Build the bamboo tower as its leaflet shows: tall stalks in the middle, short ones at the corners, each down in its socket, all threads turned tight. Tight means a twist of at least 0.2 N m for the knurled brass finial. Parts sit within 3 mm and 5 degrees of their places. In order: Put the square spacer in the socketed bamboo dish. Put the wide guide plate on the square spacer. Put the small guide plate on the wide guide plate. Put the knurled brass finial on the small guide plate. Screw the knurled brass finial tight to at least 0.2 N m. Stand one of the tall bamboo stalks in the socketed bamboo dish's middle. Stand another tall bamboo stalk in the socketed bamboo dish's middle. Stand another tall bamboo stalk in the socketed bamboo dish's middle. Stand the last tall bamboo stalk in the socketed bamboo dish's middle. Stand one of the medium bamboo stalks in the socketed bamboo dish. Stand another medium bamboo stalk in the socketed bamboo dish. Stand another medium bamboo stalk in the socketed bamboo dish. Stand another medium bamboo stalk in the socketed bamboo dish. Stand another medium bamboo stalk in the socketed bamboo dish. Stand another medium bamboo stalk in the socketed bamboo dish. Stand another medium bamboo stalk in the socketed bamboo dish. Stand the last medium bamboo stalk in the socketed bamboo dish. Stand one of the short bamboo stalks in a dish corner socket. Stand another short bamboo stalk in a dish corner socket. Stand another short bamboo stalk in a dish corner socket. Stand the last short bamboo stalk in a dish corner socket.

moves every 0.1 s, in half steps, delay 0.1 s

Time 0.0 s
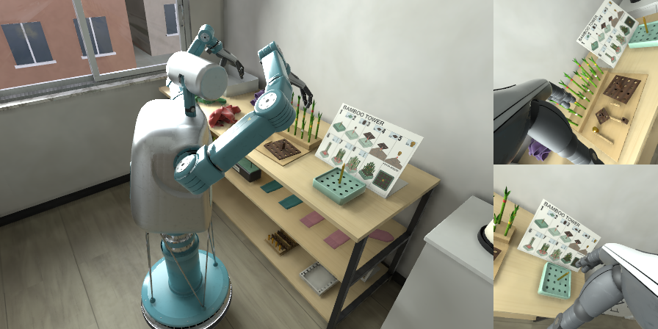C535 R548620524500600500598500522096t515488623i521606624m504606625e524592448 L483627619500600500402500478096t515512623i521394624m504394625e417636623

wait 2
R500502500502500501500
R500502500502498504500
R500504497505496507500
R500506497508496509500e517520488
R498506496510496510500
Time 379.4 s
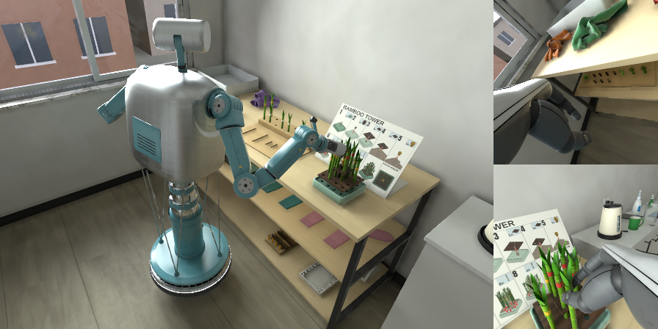C535 R597668515527571565592500461001t516535624i516556625m506545563e506676469 L380705682500600500494500400013t515473624i515433625m506457574e334670601

R498512499e491500495
R500512500
R502510501
R500510500
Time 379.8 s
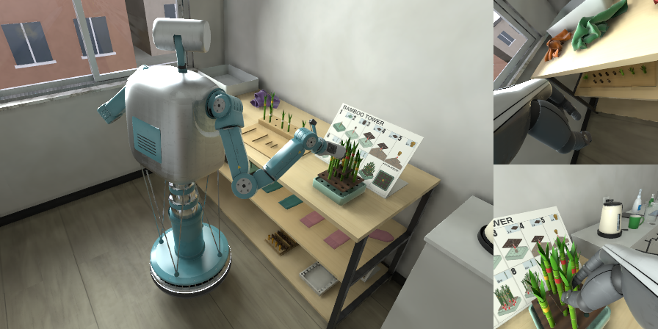C535 R597671515527571565592500461001t516535625i516556625m506546563e504677468 L380705682500600500494500400013t515473624i515433625m506457574e334670601

R500512500
R500512500
R500512500
R500512500
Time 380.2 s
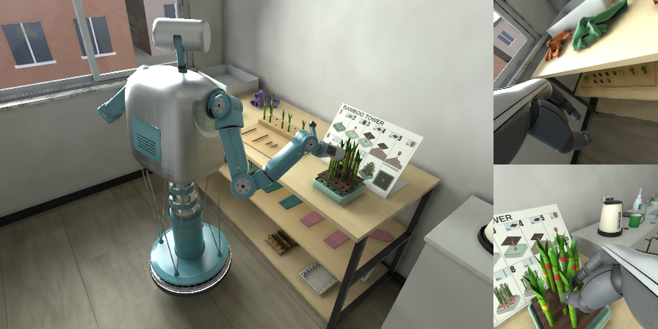C535 R597673515527571565592500461001t516535625i516556625m506546563e503678469 L380705682500600500494500400013t515473624i515433625m506457574e334670601

R500512500
R500512500
R500512500
R500510500
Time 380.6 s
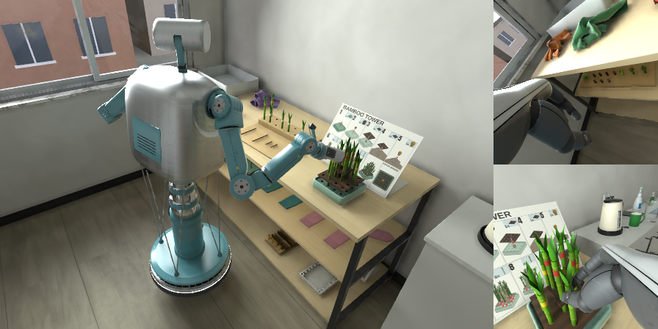C535 R597676515527571565592500461001t516535625i516556625m506546563e502678469 L380705682500600500494500400013t515473624i515433625m506457574e334670601

R498510499
R498512499
R501514498
R501512498
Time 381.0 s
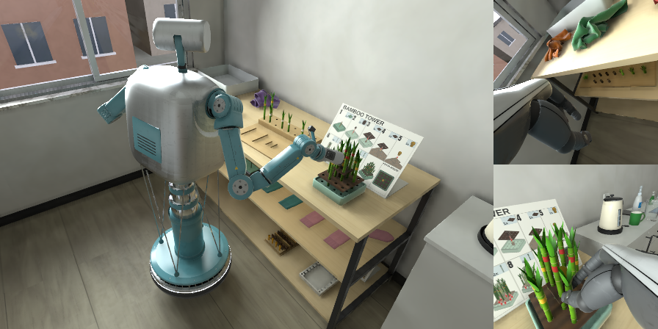C535 R597678515528571565592500461001t516535625i516556625m506546563e501679470 L380705682500600500494500400013t515473624i515433625m506457574e334670601

R500512500502500501500
R500512500
R501512498
hold
